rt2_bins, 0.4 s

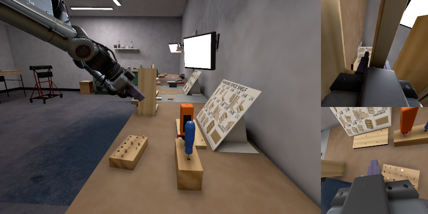R 512 -255 1088, 68 22 -70, 1 -96 -29, 0. L 609 285 991, 97 -23 0, 1 5 100, 33. Base. Camera 487 -873 1227, 16 95 -28, 99 -17 2

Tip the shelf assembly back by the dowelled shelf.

0 128 128 128 128 128 128 255 128 128 128 128 128 128 254 128 128 128
